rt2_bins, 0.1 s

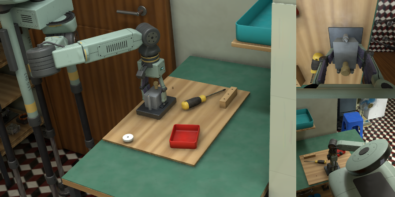R 627 -2 71, 0 0 -100, -100 0 0, 60. Base. Camera 1503 -1283 1008, -49 70 -52, 85 52 -11

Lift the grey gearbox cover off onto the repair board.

0 128 128 128 128 128 128 165 128 128 128
